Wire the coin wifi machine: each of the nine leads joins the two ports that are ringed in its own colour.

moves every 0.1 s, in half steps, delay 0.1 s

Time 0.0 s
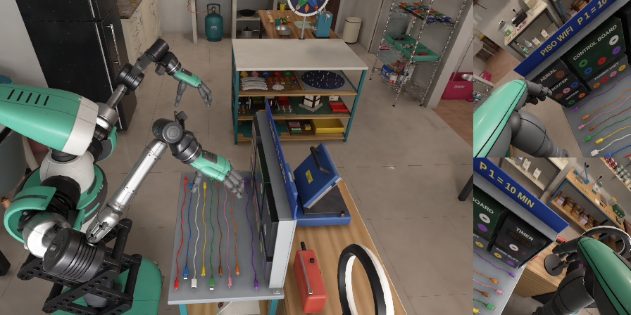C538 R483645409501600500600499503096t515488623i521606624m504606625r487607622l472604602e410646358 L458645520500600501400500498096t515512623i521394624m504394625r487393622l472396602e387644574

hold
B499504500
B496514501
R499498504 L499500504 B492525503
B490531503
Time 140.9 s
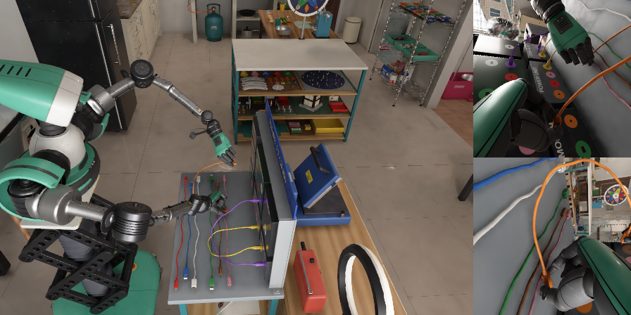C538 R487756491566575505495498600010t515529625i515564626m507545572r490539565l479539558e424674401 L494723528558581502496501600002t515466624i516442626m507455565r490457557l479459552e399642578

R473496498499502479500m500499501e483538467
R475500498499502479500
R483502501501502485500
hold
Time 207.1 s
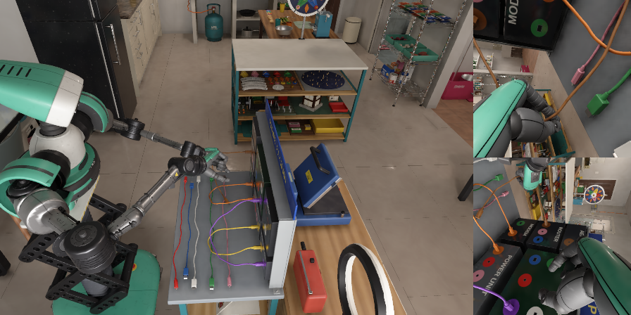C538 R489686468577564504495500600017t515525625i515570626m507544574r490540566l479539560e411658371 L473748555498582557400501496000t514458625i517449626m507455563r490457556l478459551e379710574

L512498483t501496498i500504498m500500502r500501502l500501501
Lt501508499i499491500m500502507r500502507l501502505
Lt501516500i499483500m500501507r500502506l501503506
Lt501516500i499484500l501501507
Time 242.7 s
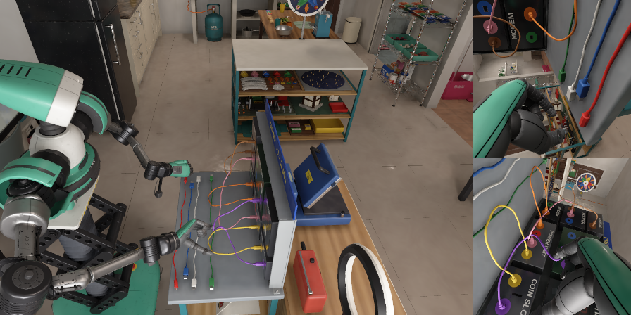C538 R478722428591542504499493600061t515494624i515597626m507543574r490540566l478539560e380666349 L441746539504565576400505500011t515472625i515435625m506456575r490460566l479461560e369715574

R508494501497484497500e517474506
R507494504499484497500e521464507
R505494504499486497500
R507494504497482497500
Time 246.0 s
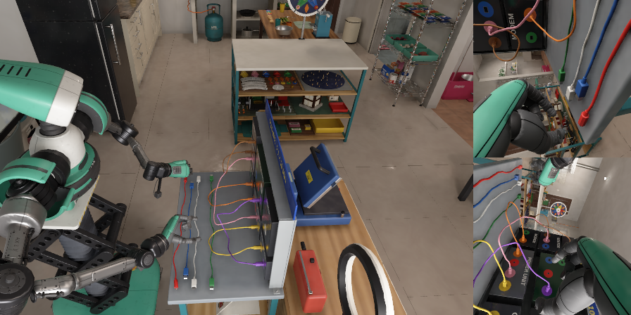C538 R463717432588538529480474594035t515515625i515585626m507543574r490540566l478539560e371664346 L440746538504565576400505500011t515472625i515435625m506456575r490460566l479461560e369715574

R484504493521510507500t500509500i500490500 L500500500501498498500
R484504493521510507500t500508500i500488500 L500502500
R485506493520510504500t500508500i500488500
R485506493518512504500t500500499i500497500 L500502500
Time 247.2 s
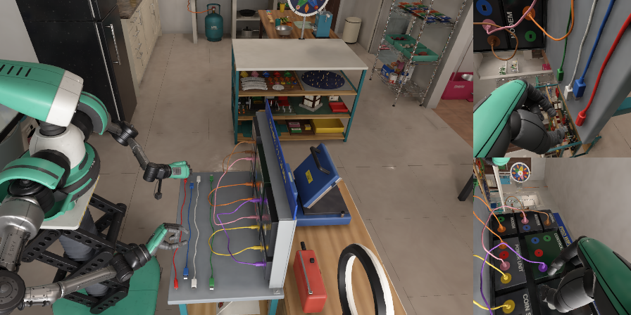C538 R454721427590539521508438578006t516531624i516561625m506543573r490540565l479539559e365667345 L440748538503564576400506498011t515472625i515435625m506456575r490460566l479461560e368716573

R484508491518522508500i499504501m500500501r500500501l500500501 L500502500
R482510486520528511500
R484512484517530512500 L498504499
R489514482513532513500 L498504499500498500500
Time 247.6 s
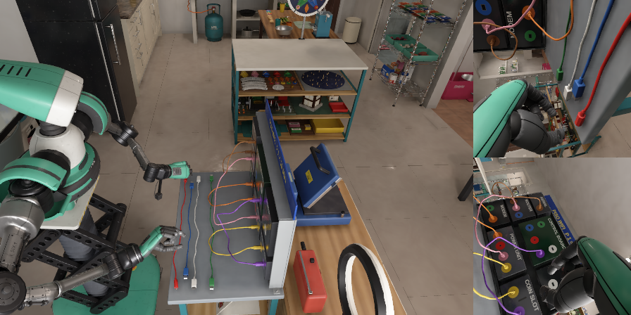C538 R451723424589544510527430566011t515528624i515565626m506543574r490540566l478539560e365668345 L440748538503564576400506498011t515472625i515435625m506456575r490460566l479461560e368716573

R493516483508532513500
R497518482505532512500e513514504 L500502500
R500518481500532513500e515516505
R499518483499530515500e522510505 L501502498
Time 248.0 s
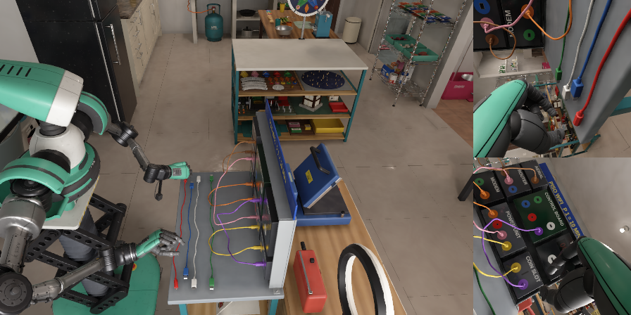C538 R450728419585552491548431554011t515528624i515565626m506543574r490540566l478539560e368670346 L440749538502564577400506497011t515472625i515435625m506456575r490460566l479461560e368716572

R501516484496530513500 L501502498
R499520483493530516500 L500504500500498500500
R499522485490528518500
R496522486489528520500 L500502500
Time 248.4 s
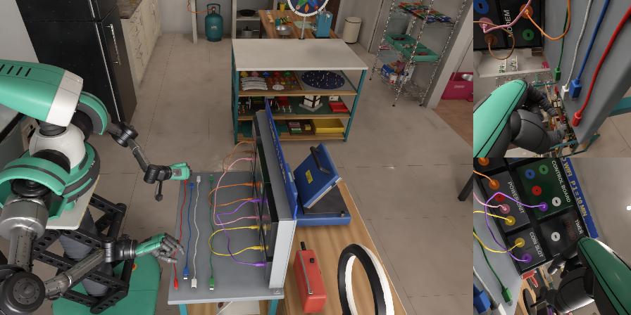C538 R450732415574561472566440545011t515528624i515565626m506543574r490540566l478539560e374673348 L440749538501564577400506497011t515472625i515435625m506456575r490460566l479461560e368717572

R495522488487526521500 L500502500
R495524490484524522500
R493526489482524524500 L500502500
R494526492480522523500 L500502500
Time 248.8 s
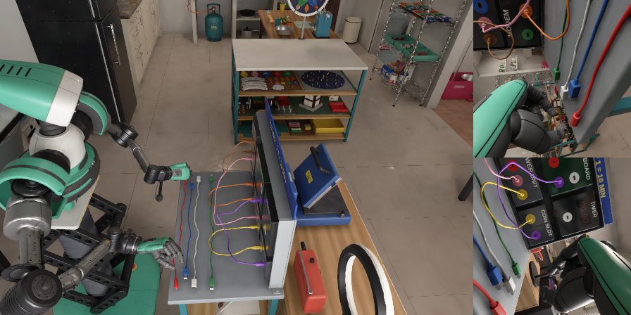C538 R448738412557567452582456537011t515528624i515565626m506543574r490540566l478539560e383676351 L440750538501564577400506497011t515472625i515435625m506456575r490460566l479461560e368717572

R496524494482518522500
R499520497486514518500
R499518497489512515500 L500502500500498500500
R501516498489512513500
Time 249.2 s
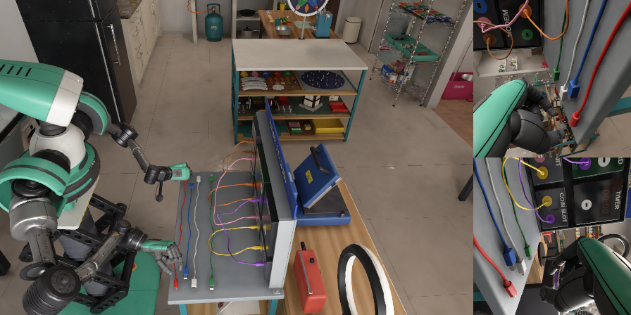C538 R447743410541568439591472531011t515528624i515565626m506543574r490540566l478539560e390679356 L440750538501564577400506496011t515472625i515435625m506456575r490460566l479461560e368717571

R501516498489510515500
R503518499489510515500
R502518501489510515500
R500518500489512515500e532508525
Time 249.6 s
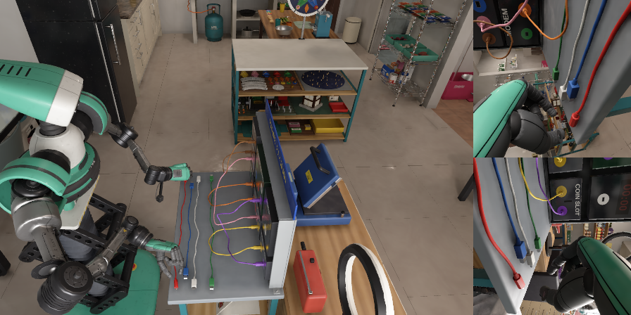C538 R446747410529566431595485526011t515528624i515565626m506543574r490540566l478539560e395681360 L440750538501564577400506496011t515472625i515435625m506456575r490460566l479461560e368717571

R500522500489512513500 L500502500
R502524501492510510500
R502516501
L498500499
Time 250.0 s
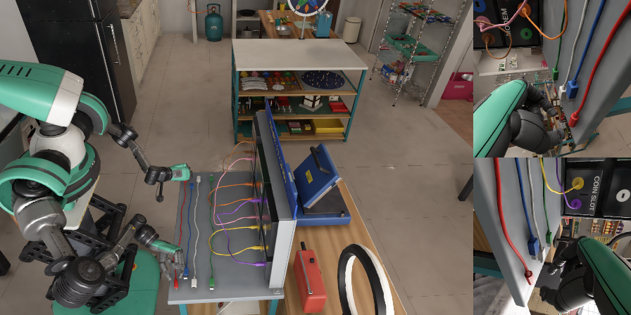C538 R446751410519564425598493520011t515528624i515565626m506543574r490540566l478539560e400684364 L440751538501564577400506496011t515472625i515435625m506456575r490460566l479461560e368717571

hold
hold
L510480482500508500500t500499500i500501500
L523460461499518502500
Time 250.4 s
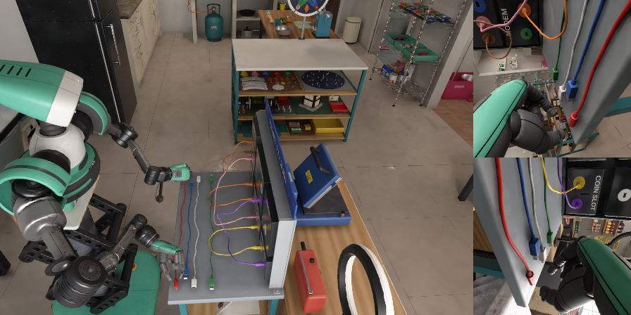C538 R446751410519564426598493520011t515528624i515565626m506543574r490540566l478539560e400684364 L440750537502564577400506498011t515472625i515435625m506456575r490460566l479461560e369717571

L533446443499528502500
L536440434502534501500e540490488
L536438430502538501500e542488486
L536440428500540500500e540490486
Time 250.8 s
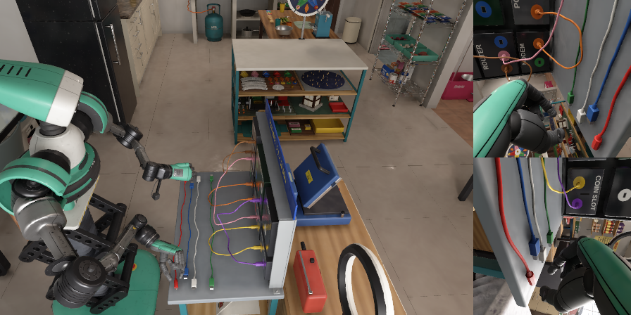C538 R446751409519564426598493520011t515528624i515565626m506543574r490540566l478539560e400683364 L449737523520564575402505521010t515471625i515436625m506456575r490460566l479461560e377716568

L534446429499538502500
L533448431499538502500
L531452430500540500500
L529458430500540500500
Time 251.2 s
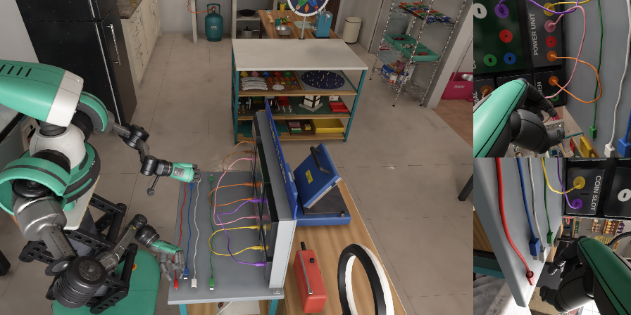C538 R446751409519564426598493520011t515528624i515565626m506543574r490540566l478539560e400684364 L456726508539564566412504548010t515471625i515436625m506456575r490460566l479461560e385714564

L529462430500538500500
L529464430499538502500
L529466430501540503500e535480484
L532466428499540502500e537478485
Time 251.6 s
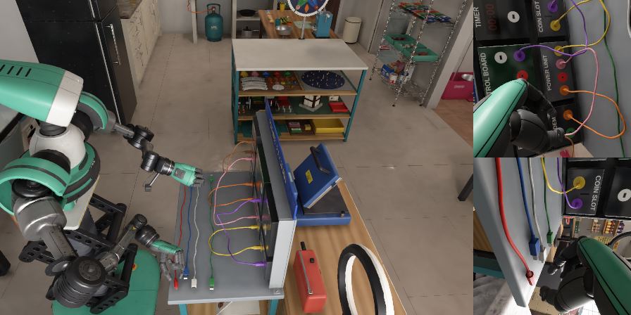C538 R446751409519564426598493520011t515528624i515565626m506543574r490540566l478539560e400684364 L463718492556564553429503571010t515471625i515436625m506456575r490460566l479461560e392712560

L538466430500538500500
L541468433500538500500
L546468435499540502500
L553468435499540502500
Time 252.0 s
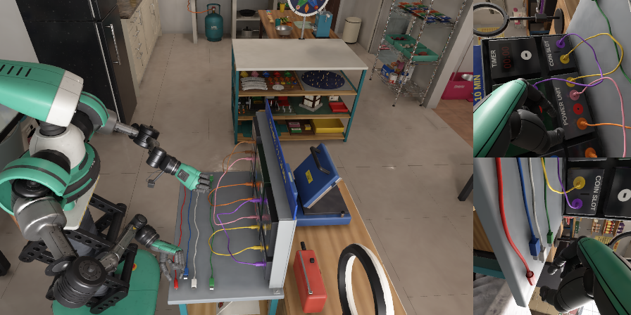C538 R446751409519564426598493520011t515528624i515565626m506543574r490540566l478539560e400684364 L472711477568564536452502588010t515471625i515436625m506456575r490460566l479461560e400707555

L560470438499540502500
L569472443499538502500
L579476450499538502500
L587482459498536499500
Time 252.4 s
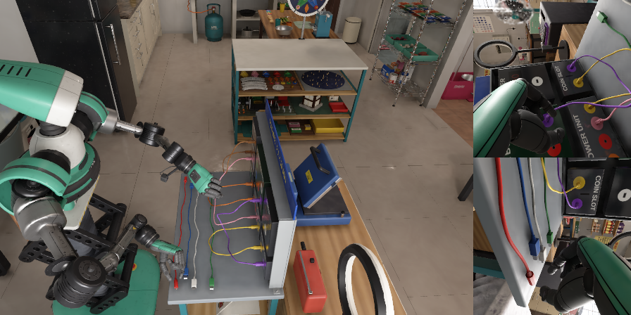C538 R446751409519564426598493520011t515528624i515565626m506543574r490540566l478539560e400684364 L487705463575564516479500598010t515471625i515436625m506456575r490460566l479461560e409699549

L585492473498530499500
L576498487498524499500
L561504495500514500500
L546506500
